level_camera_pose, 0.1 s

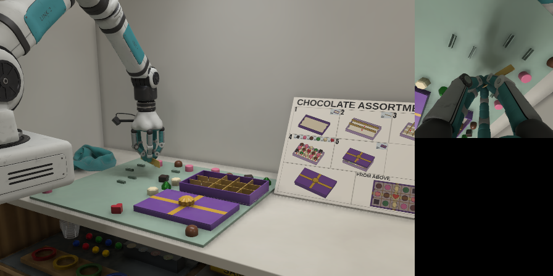R -195 327 1228, 0 100 0, 81 0 58, 9, tips 0 -10 147, 10 -3 148, 8 11 147, -7 11 147, -9 -2 150. Base. Camera 401, 0 21 98, 100 1 0
R451582557500600500581500558009t500500500i500500500m500500500r500500500l500500500 B500500500

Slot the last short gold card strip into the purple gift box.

R462582549500600500596500528000t500503498i495503497m497495497r503495497l507504496
